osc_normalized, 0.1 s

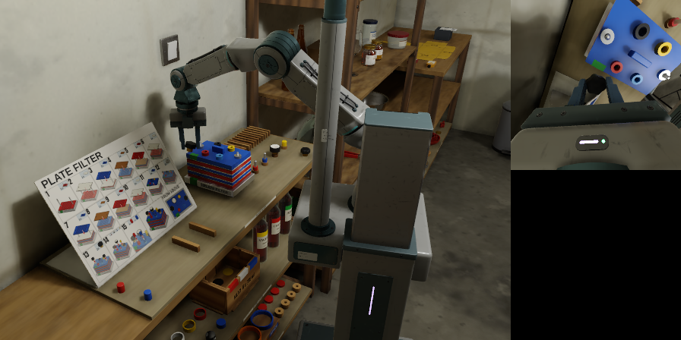R 202 599 175, 1 -1 -100, 31 -95 1, 36. Base. Camera -1087 78 833, 85 20 -48, 23 -97 0

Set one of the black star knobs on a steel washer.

[0.091, -0.002, 0.033, 0.008, -0.014, 0.100, 1.00, 0.000, 0.000, 0.000]
